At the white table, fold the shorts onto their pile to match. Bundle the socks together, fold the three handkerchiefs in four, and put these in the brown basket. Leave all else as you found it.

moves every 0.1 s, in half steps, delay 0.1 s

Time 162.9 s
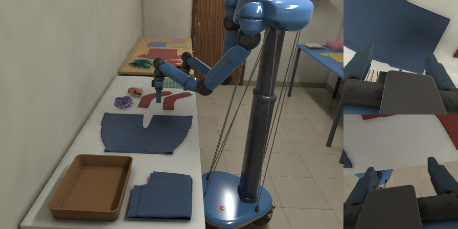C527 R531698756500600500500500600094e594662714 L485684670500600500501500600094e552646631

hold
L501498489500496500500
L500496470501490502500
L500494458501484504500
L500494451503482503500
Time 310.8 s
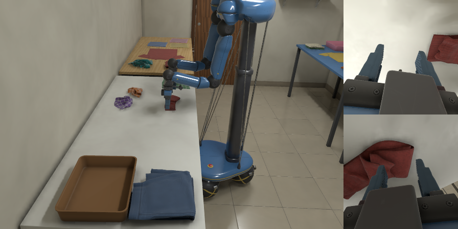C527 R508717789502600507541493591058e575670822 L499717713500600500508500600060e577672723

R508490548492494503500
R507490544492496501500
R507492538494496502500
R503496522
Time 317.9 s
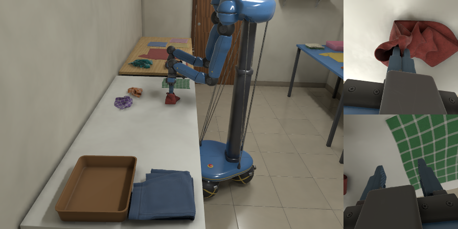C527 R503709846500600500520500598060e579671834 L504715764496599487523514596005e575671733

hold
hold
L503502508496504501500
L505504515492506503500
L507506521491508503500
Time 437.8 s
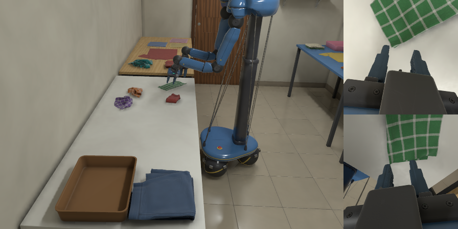C527 R530714870493600506419491558033e607671895 L503717831476594526597522510042e594669798

R478500516499476498503 L506500513503488497500
R474500517497474499500 L507502514505488496500
R474502517497472499500 L507502514506488498500
R475502519499472498500 L509502514504486499500
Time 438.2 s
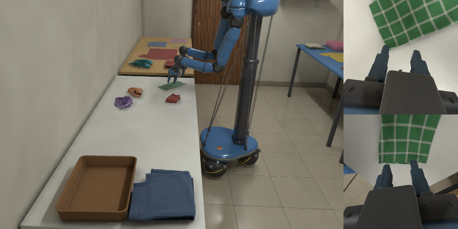C527 R525715873493600504409493542036e603671895 L504717833476593526596520520042e596669798

R473500520500470500503 L510502516505486496503
R472500518500470500500 L510502516505486496500
R474500515499468498500 L510502516505484496500
R474502511499468498500 L510502518505484496500
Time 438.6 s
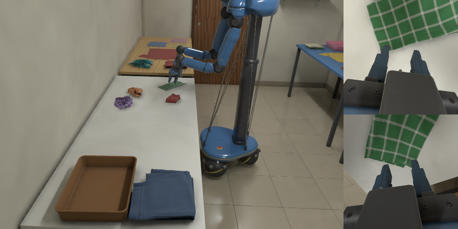C527 R519715877494600502402494520039e599670895 L506718837475593527594517531042e597670799

R474504505499468498503 L508502518506484498500
R475504496499468498500 L510504516506484498500
R480506490499468498500 L510504516505484496500
R482506483499468498500 L510502516505484496500
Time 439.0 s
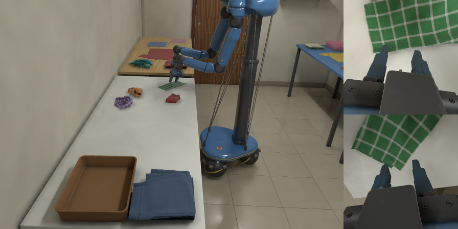C527 R513716878496600499400496495042e593668894 L508718841473592527589513543045e600670799

R483508481499468498500 L510502516505486496500
R485508480499468498500 L510502516506486498500
R485506480499470498503 L510502516506486498500
R485506480499472498500 L510502516505486496500
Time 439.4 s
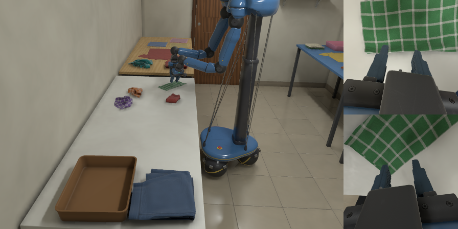C527 R509718874498600498405497470042e588666893 L510719844472592528584509554045e601670799

R485506482499472498500 L507500514503486497500
R486506484499474498500 L507502514504486499500
R486506484499474498500 L507502514504488499500
R486504484499476498500 L508502512503488497500
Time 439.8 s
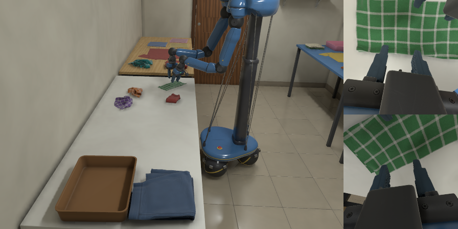C527 R506719870500600498413499451045e583664891 L512719847471592527578506563045e602671800

R488504485500478500500 L508500510503490497500
R489504487500478500500 L506500511504490499500
R489504487499478498500 L506502511504490499500
R489504487499480498500 L506502511503490497500
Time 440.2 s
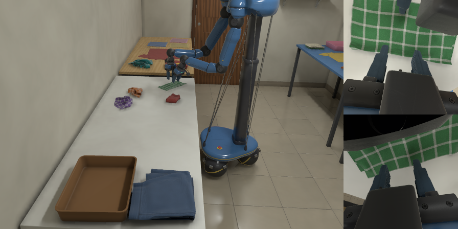C527 R503721867501600498423500436045e579662889 L513720850470592527572503569045e603671800

R490504489499482498500 L506502511503490497500
R493502492500488500500
L503500501
hold
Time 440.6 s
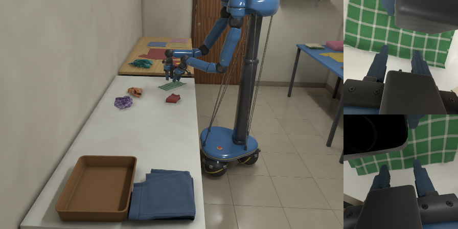C527 R501721864503600498432500426045e576659887 L514720852470592527568500574045e603671800

hold
R500510500 L500508500
R500520500 L499520498
R499526498 L497528499500498500500
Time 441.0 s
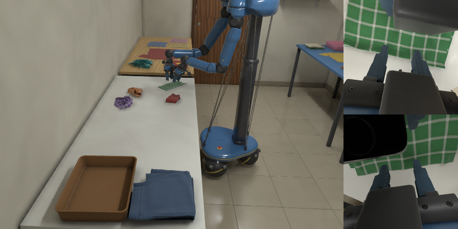C527 R501722864503600498433500426045e576659887 L515721852470592527568500574045e603671800

R497530497500498500500 L497532499
R497532497 L499532498
R497532499 L499532498
R499528498 L499528498500498500500
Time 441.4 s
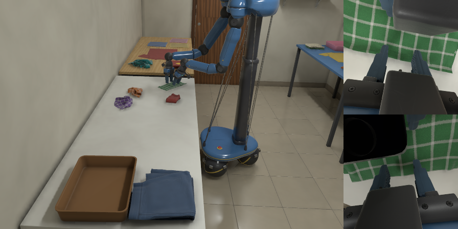C527 R500729864503600498433500426045e574659887 L514728852470592527567500574045e603671800

R499522498500498500500 L499520498
R500512500 L499512498
L500504500
hold
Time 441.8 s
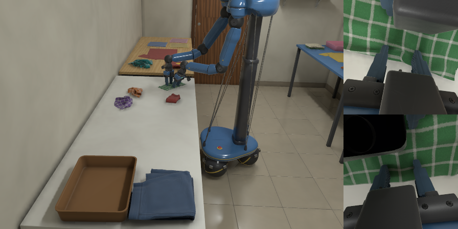C527 R500734864503600498434500425045e573658886 L514732851470591527566500575045e603671800

R500502500500500500494 L500502500500500500493
hold
R503502501500500500494
L500502500500500500504
hold
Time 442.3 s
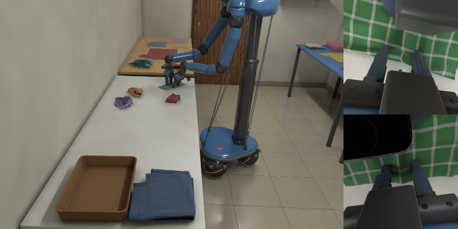C527 R500734864502600498434500425039e573658886 L514732851470591527566500575038e603671800

R500502500
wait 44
R500502500499502498492 L500502500500500500492
hold
R501502502500500500500
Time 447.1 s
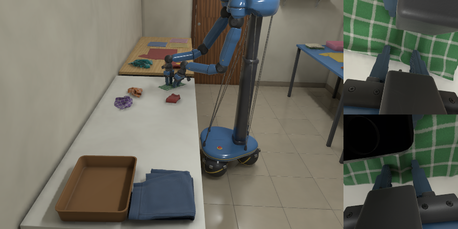C527 R500734864503600498434500425039e573658886 L514732851470591527566500575039e603671800

hold
hold
hold
R502502499500500500492 L500502500500500500492
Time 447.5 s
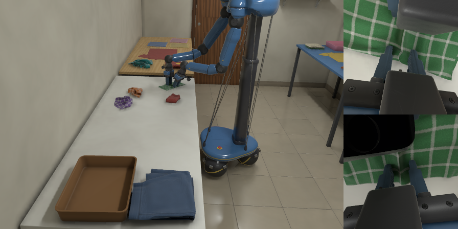C527 R500734864502600498434500425031e573658887 L514732851470591527566500575031e603671800

hold
hold
hold
R500502500499500498492 L502502499498500501492
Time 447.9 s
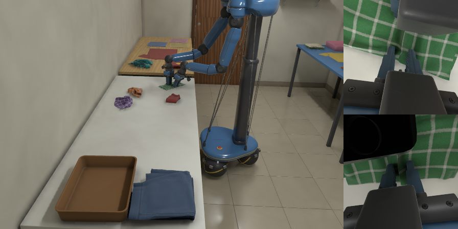C527 R500734864502600498434500425023e574658887 L514732851470591528566499575023e603671800

hold
L500502500
hold
R501504502500500500494 L500502500500500500494
hold
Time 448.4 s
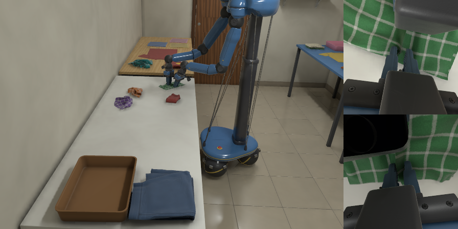C527 R500734864503600498434500425015e573658887 L514732851469591527566500575015e603671800

R500504500500500500497 L502502499499500498497
hold
R501504502500500500505 L500502500500500500507
hold
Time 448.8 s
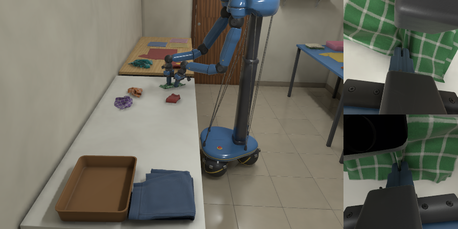C527 R500733864502600498434500425004e573658887 L514732851470591527566500575002e603671800

hold
hold
R502502499500500500497 L500502500
hold
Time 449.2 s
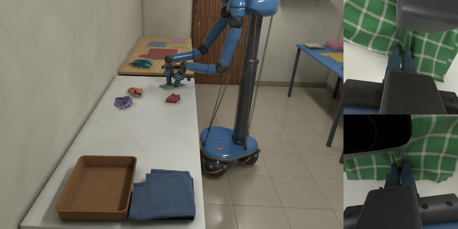C527 R500734864502600498434500425009e573658887 L514732851469591527566500575008e603671800

hold
R500502500499500498505
hold
hold
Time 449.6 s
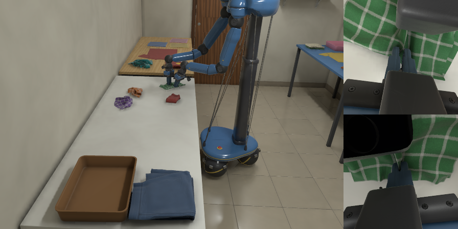C527 R500734864503600497434500425003e573658887 L514732851469591527566500575008e603671800

hold
hold
R500502500500500500497
hold
hold
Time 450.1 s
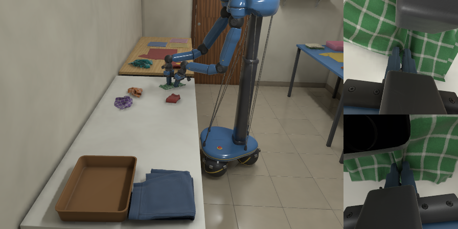C527 R500734864503600497434500425008e573658887 L514732851469591527566500575008e603671800

R500502500500500500509
hold
hold
hold
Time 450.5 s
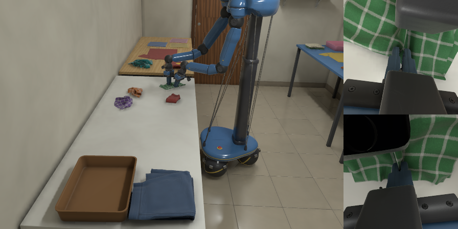C527 R500734864502600498434500425004e573658887 L514732851469591527566500575008e603671800

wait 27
R501502502500502500495 L500502500500500500495
hold
hold
hold
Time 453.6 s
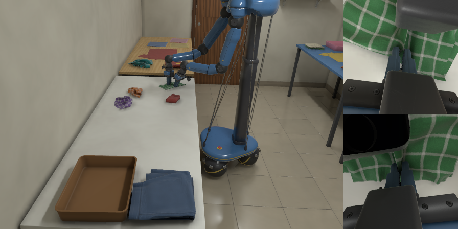C527 R500734864502600498433500425007e573658887 L514732851469591527566500575007e603671800

hold
hold
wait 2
R500496500 L500496500
R500490500 L500488500
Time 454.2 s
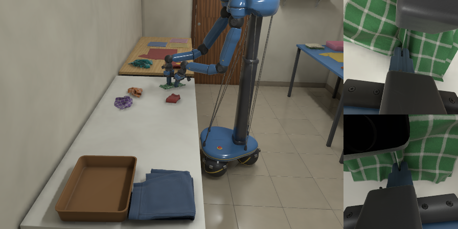C527 R500734864502600498433500425003e573658887 L514732851469591527566500575002e603671800

R500482500 L500480500
R502476499 L500476500
R502474499 L500476500
R500474500 L500476500
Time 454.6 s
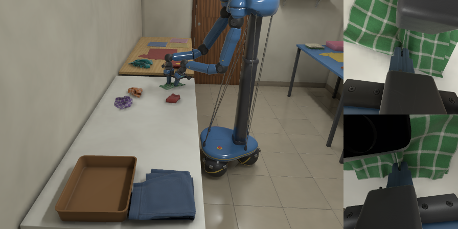C527 R500730864502600497433500425003e574659887 L514729851469591527566500575002e604671800

R500478500 L500478500
R498484501 L500484500
R500492500 L500492500
hold
